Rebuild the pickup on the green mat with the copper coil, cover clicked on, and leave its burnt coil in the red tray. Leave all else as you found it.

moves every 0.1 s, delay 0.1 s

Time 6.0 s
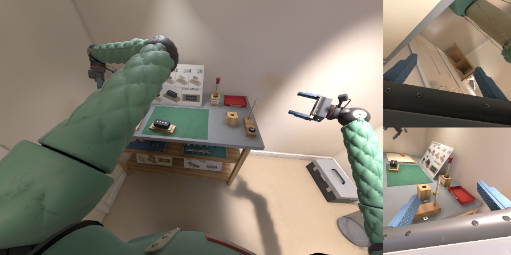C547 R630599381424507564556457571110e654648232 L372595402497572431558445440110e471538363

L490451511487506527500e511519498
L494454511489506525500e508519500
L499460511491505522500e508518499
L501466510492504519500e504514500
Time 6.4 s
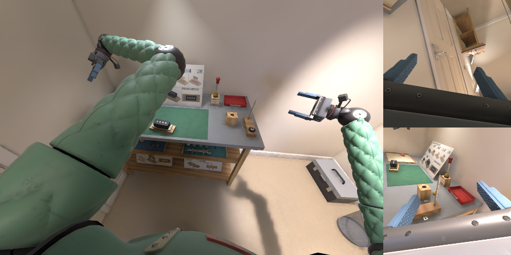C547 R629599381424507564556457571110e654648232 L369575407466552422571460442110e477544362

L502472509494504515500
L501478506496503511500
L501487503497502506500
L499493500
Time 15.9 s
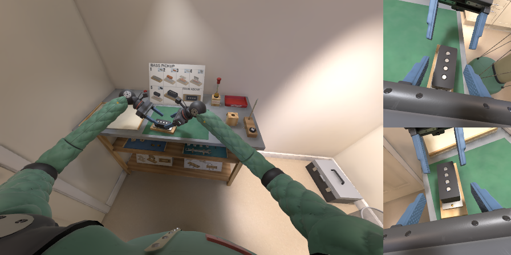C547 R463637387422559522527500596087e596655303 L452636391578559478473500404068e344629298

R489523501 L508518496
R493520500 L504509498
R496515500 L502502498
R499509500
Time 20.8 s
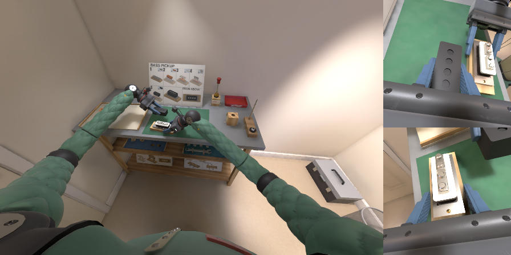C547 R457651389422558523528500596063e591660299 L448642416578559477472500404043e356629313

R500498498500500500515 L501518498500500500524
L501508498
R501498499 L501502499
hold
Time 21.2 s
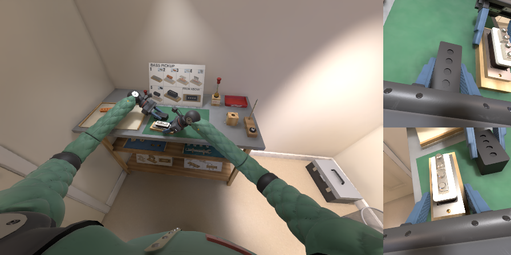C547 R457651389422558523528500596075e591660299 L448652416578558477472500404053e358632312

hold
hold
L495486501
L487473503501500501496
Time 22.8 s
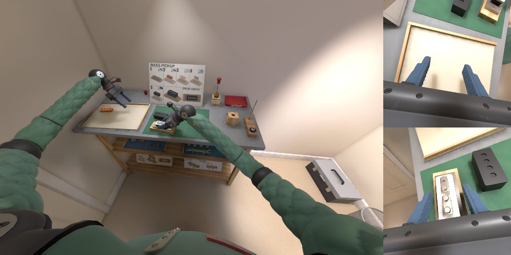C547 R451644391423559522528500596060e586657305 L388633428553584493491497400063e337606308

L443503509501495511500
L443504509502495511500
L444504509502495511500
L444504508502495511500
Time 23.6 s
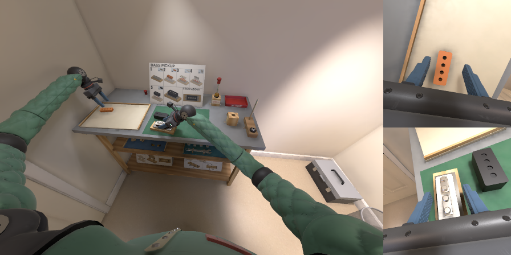C547 R452644391423559523528500596060e587657305 L346637436530595501505500400063e332595308

L501498499500500501500
L502498499500500501500
L501498499
L501500499
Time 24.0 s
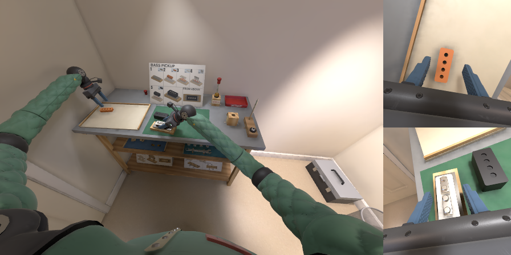C547 R452644391423559522528500596060e587657304 L346637436529596501505500400063e333596308

R500499498 L501508499
R499499497500501500500 L501517500500499500500
L501522500
L501522500
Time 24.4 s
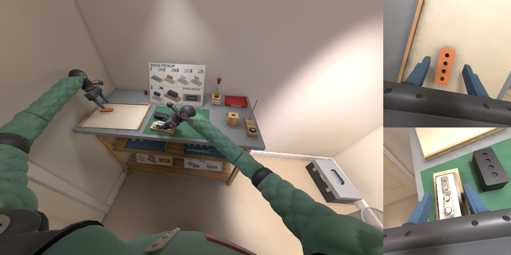C547 R451645390423559523529500596060e587657304 L345642436529596501506500400063e333597308

L501519499
L501515498
L501507498
R501498499
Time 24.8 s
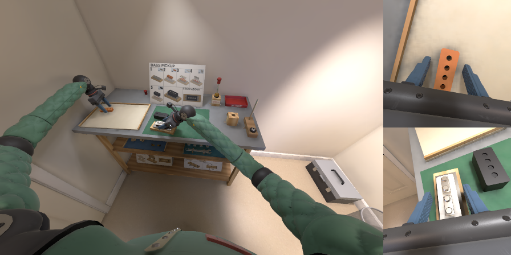C547 R451645390423559523529500596060e587657304 L346650437529596501506500400063e334600308

hold
R501498499500500500460 L500498499501500500460
R501498499500500500460 L500498499501500500460
R501498499500500500460 L501498498500500500460
L501498498500500500460
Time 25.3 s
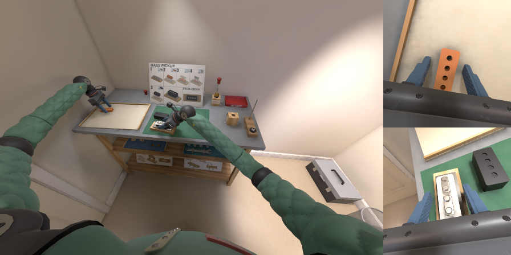C547 R451645390423559523529500596060e587657304 L346651437529596502506500400052e334600308

R501498499500500500461 L501498499500500500466
hold
hold
hold
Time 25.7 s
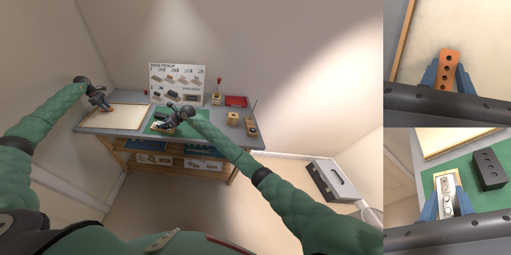C547 R451644390423559523529500596034e587657304 L346651437529596502506500400033e334600308

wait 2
R501490499 L502484498
R502482500 L505471497
R509479504 L517465491500501501500
R517483509 L533470484500503500500
R528489517 L545478480500505500500
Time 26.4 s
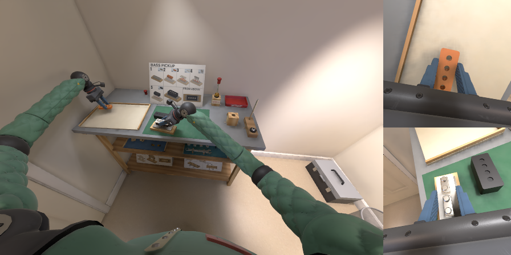C547 R453640391423560523529500596034e588655306 L348642435529596502505500400033e333597307

R534495523e512493504 L550486478500506499500
R537499526500500501500 L552491478500506499500
R536501526 L552491477500506499500
R531508521 L551492477500506500500
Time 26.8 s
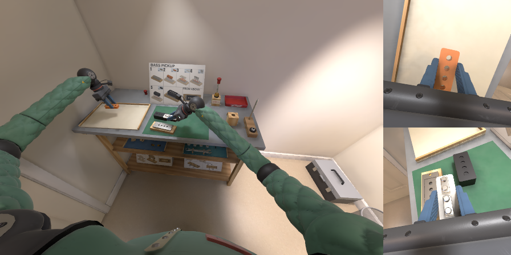C547 R465638400423559523529501596034e594652307 L368636427529596500497501400033e329597302

R526517516 L552493477500506500500
R515522508 L553494477499505499500e509513506
R507523503 L552496477499505499500e511514508
R502518500 L552498477500505500500e511514508
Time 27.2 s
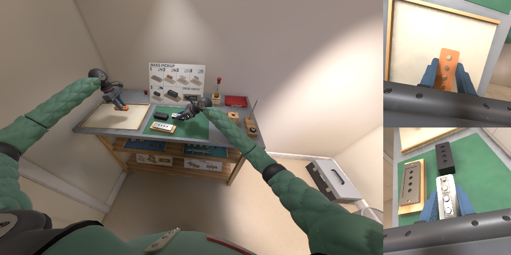C547 R475644407422559523529501596034e599651306 L388634417528596497489500401033e329599301

R501510499 L552499477500505500500
R501505499 L552501477500505499500
R501504499 L552502477500505499500
R501502499 L552503477500505500500
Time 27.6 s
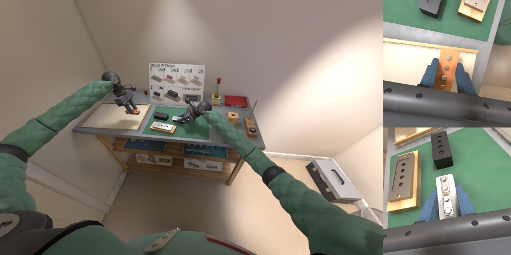C547 R476650408423559523529500596034e599653304 L410634408528596495482500402033e331603302

L551504478500505500500
R501499499 L551504478500505500500
L549504478500504500500
L543503480500504500500
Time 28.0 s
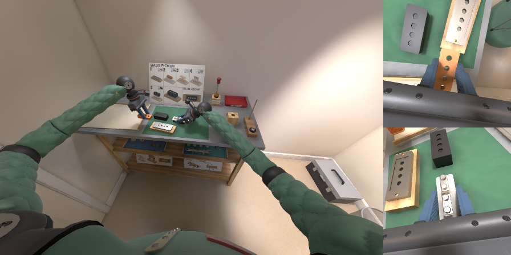C547 R476651408423559523529501596034e598653304 L431637399528596493475500403033e337609307

L533502485499503499500
L518500492
L507499496
hold
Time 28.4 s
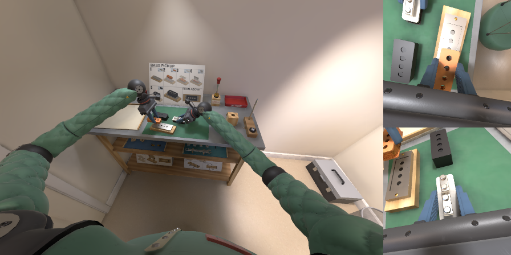C547 R475651408423559523529501596034e598653304 L444638393528596491471500404033e341613310

hold
L510499496502500500500
L521501494503500499500
L528503492503501498500
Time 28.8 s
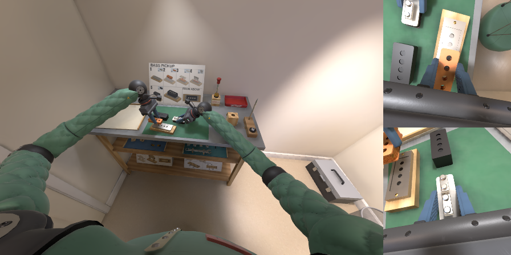C547 R476651408423559523529501596034e598653304 L447639392528596493471501404033e342613310

L528504492503501498500
L520508494502500498500
L511512496
L504511498
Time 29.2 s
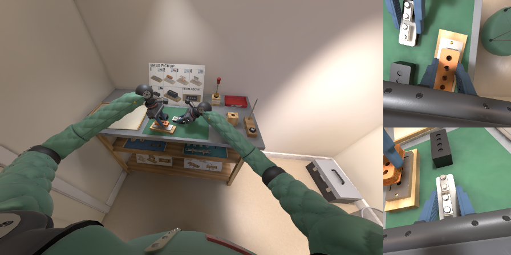C547 R475651408423559523529501596034e598653304 L456642389531595496471505404033e345617312

L502507499
L501502499
L500500498
L499500497
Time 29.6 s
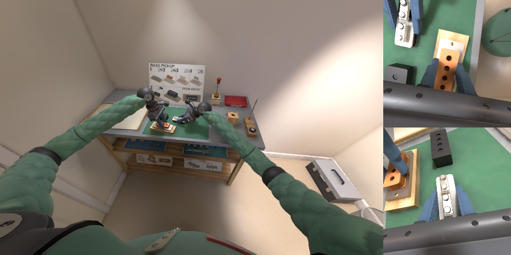C547 R475651408423559523529501596034e598653304 L457645389531595496471505404033e346619311

L498500497
hold
L500500498499500501500
L500500498499500501500
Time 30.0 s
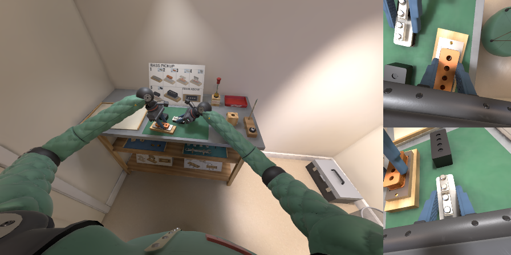C547 R475651408423559523529501596034e598653304 L456645389531595496471505404033e345619310

hold
L500500499499500501500
hold
hold
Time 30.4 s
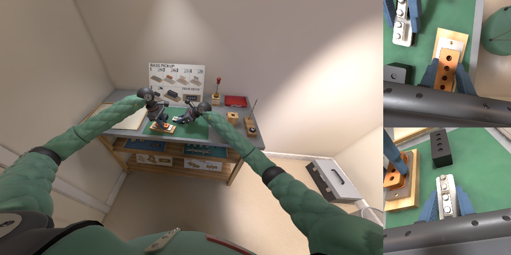C547 R475651408423559523529501596034e598653304 L456646389530595495471504404033e346619311

L501500498499500500500
L501500498499500501500
L501500499499500501500
hold
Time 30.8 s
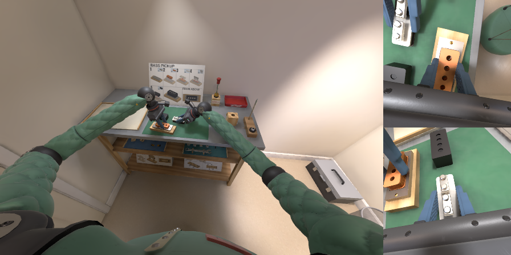C547 R475651408423559523529501596034e598653304 L456646389529596494471502404033e346619312

L501500499499500501500
hold
L501500498499500501500
hold
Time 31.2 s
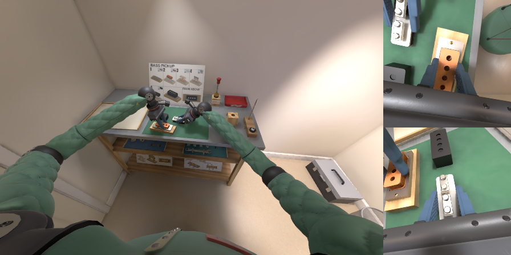C547 R475651408423559523529501596034e598653304 L456646389528596492471501404033e347619313

hold
R500499499501500500519 L501500498500500500522
hold
hold
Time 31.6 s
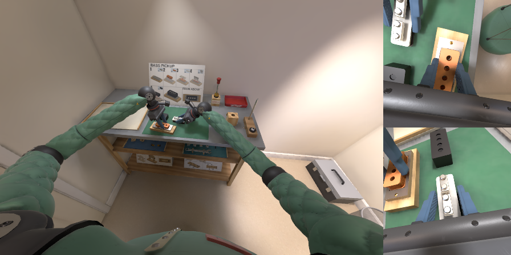C547 R475652408423559523529500596050e598653304 L456646389528595492471500404041e347619313

hold
L500496499500500501513
R502495498500500501500 L499485501e505501506
R502492498500500502500 L498475504500500499500
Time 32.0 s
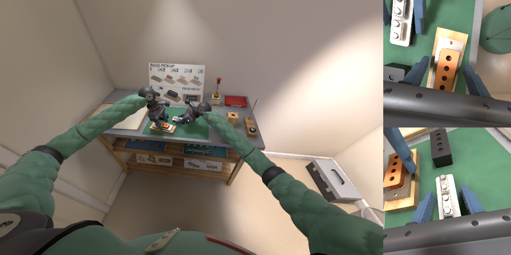C547 R475651408423559523529500596053e598653304 L456645389528596491471500404068e347619313

R502490498501500503500 L493477514498500492500
R502491499 L487486524496500486500
R501494499 L482493531495499482500
R500497499500500501500 L481496532495499481500
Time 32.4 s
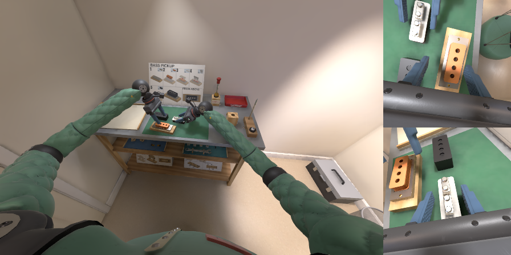C547 R476648408421557524529500596053e598654303 L452638396540591488471500404068e346617313

L483498530495500481500
L485499529495500481500
L486501528495499482500
L486502526495499483500
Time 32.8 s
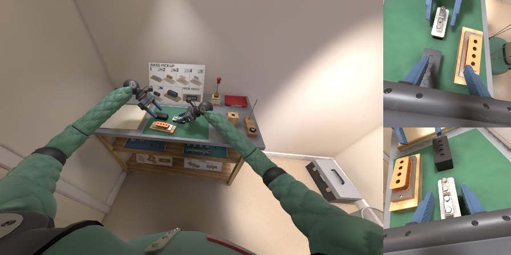C547 R476648408421556524529500596053e599654303 L445638410564575481471500404068e348621312

L488502522496500485500
R501498499 L490501517497500488500
L495500508499500494500
L499498502500499498500
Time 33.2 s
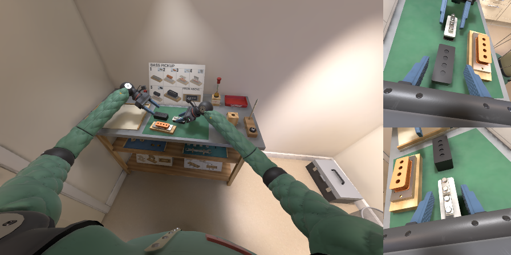C547 R476648408421556524529500596053e599654303 L440639418577559477472500404068e353625313

hold
hold
L508507497
L515515495
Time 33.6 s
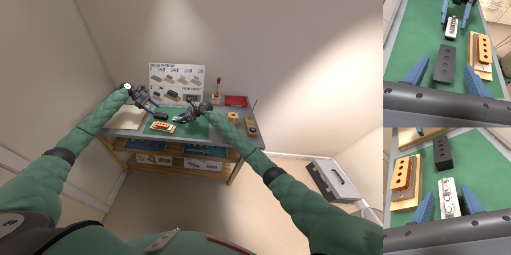C547 R476648408421556524529500596053e599654303 L440639419578559478472500404068e354626313

L519520494
L517519494
L512518495
R500498498 L507515496
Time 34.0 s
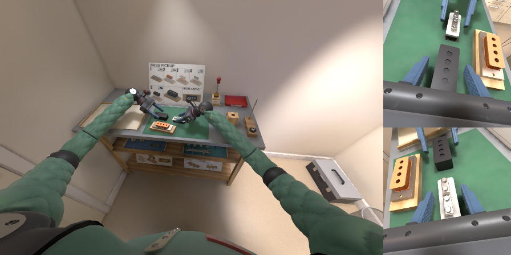C547 R476648408421556524529500596053e599654303 L447648417578559478472500404068e356630312

L503509498
L502502499
hold
R501499499500500500460 L501498499500500500460
R501499499500500500460 L501498499500500500460
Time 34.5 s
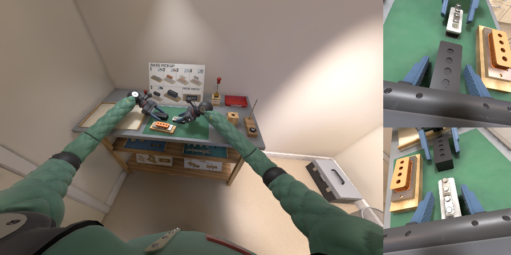C547 R476648407421556524529500596053e599654303 L448652416578559478472500404068e357632312

R501498499500500500460 L501498499500500500460
R501498499500500500466 L501498499500500500460
L500498499501500500490
L500498499501500500490
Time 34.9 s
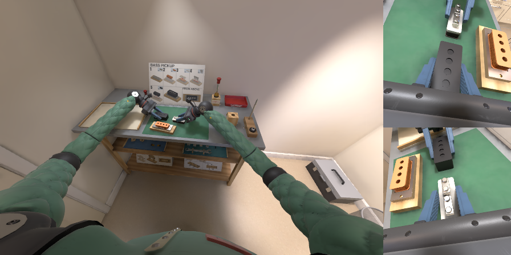C547 R476648408421556523529501596033e599654303 L448651416578559477472500404043e357632312

L501498499500500500490
hold
hold
hold
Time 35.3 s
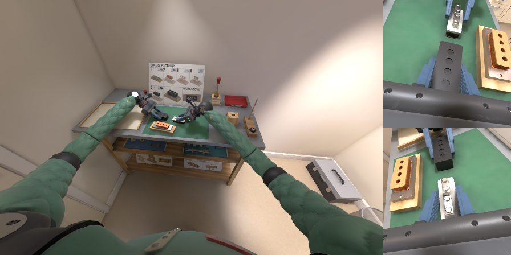C547 R476648408421556523529501596033e599654303 L448651416578559477472500404043e357632312

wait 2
R501491498
R501483498
R501478499
R500476499e494494509
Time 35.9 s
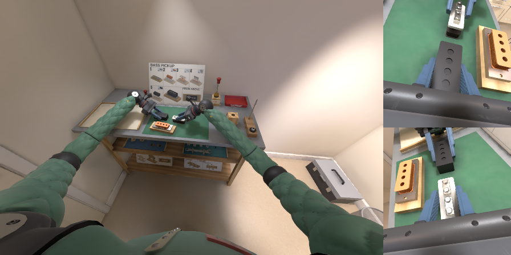C547 R476644407421556524529501596033e599653304 L448651416578559477472500404043e357632312

R494470494
R486468488
R477478481
R468492475
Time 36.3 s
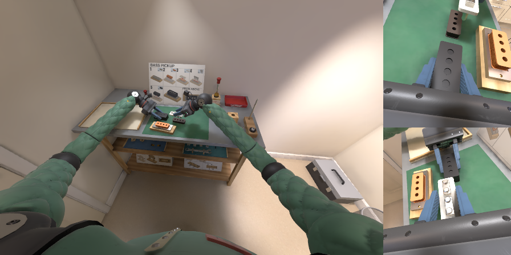C547 R472633405421556524529500596033e598650307 L448651416578559477472500404043e357632312

R463500472
R465500473
R468501474e476509497
R474500478
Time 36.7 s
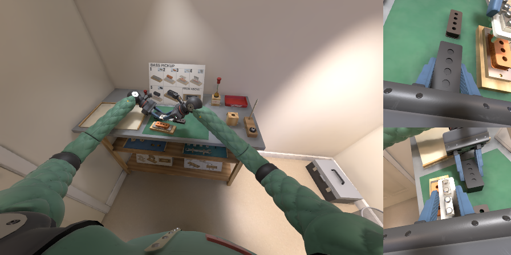C547 R457633394421556524529500596033e591652308 L448652416578559477472500404043e357632312

R485499487
hold
hold
hold
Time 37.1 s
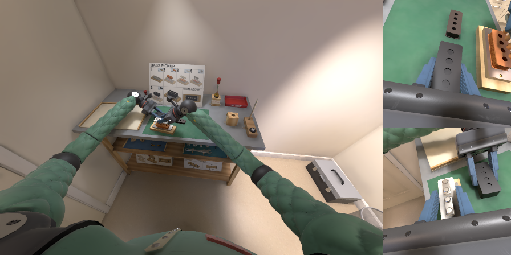C547 R451634390421556523529500596033e586655307 L448652416578559478472500404043e358632312

hold
R501500499501500500500
R500502499
R500505499
R501507499
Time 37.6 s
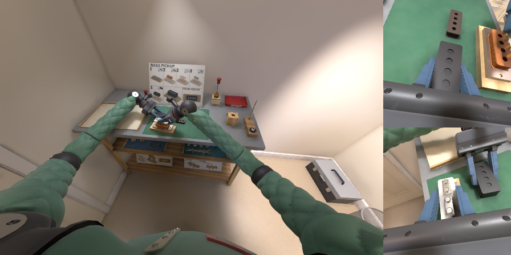C547 R451635390421556524529500596033e586655306 L448652416578559478472500404043e357632312

R502509499
R501509499
R501509499
R501508499
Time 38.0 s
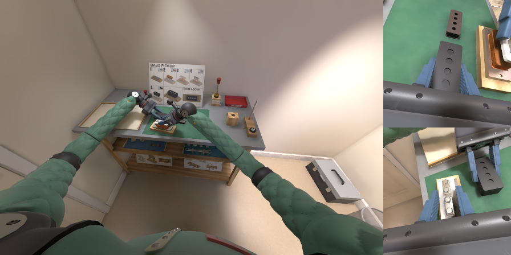C547 R451639390421556524529500596033e586657305 L448652416578559478472500404043e357632312

R501504499
hold
R501498499500500499500
hold
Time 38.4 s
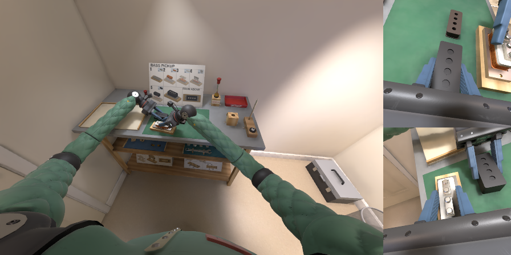C547 R451642390421556524529500596033e586657304 L448652416578559478472500404043e357632312

hold
R500499498500500500519
hold
hold
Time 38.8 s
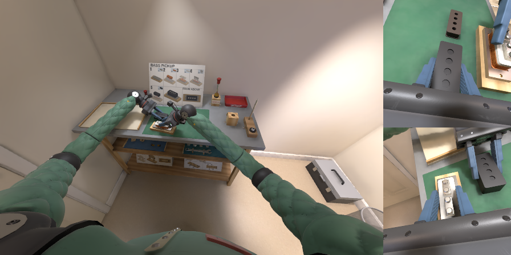C547 R451642390421557524529500596039e586657304 L448652416578559477472500404043e358632312

R501498499
R502497499 L500497499
R509491497 L500487499e506501506
R517484495500500500510 L501476498
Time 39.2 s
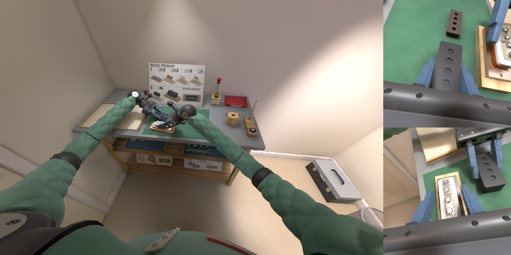C547 R451641390421557524529500596052e586657304 L448651416578559477472500404043e358632312

R527478496 L502469498
R535476499500500499500 L501466497
R538486511499500497500 L502469491
R538496523498500495500e516484510 L505472484
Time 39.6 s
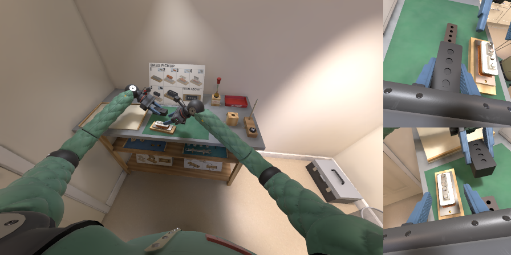C547 R463633389422558524529500596062e594654304 L448639416578559478472500404043e356629313

R536504530498500494500e511484512 L508484473
R535506531498500494500e510483513 L511493462500501500500
R528504525499500495500e507486512 L512500457
R522501519499500496500 L512500458
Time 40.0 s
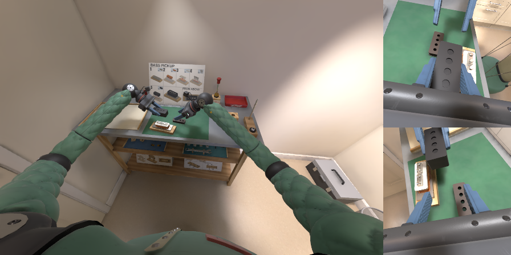C547 R478635402427565522529500596062e601648308 L451634403577559477472500404043e351628308

R513501509 L510501463
R505499503500500499500 L508500470
L506500482
hold
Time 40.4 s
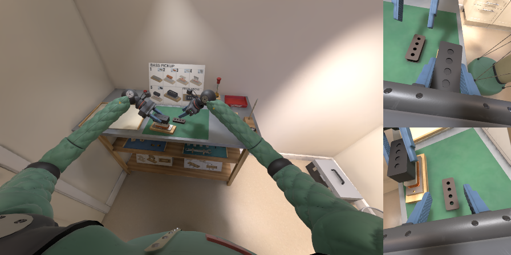C547 R482636406429567521529500596062e604645310 L455635390577559477472500404043e345629300

R501499499
L501499499
hold
L501502498
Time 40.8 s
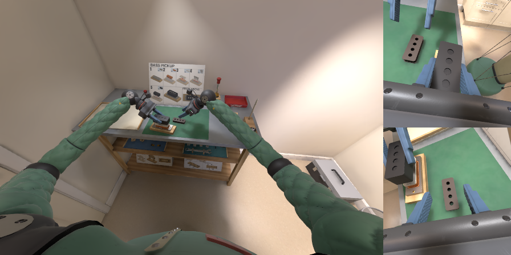C547 R482636406429567521529500596062e604645310 L455635389577559477471500404043e344629299

L501506499
L501509499
L500511499
L500512499
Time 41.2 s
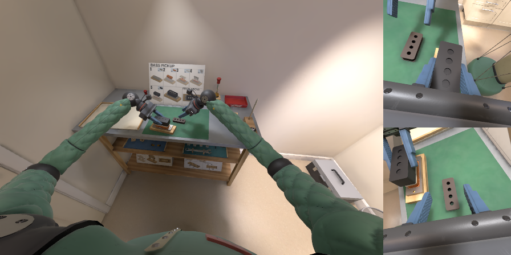C547 R482636406429567521529500596062e604645310 L455638389577559477471500404043e344630298

L501510499
L501505499
hold
hold
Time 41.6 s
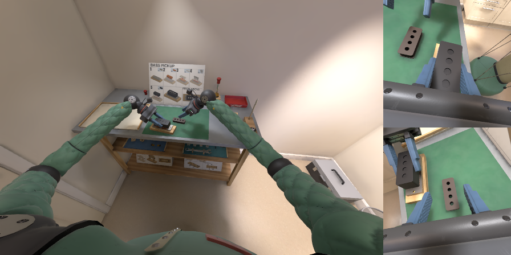C547 R482636406429567521529500596062e604645310 L455642389577559477471500404043e345632297

L501501499
L501505499
L501506499
L500506499
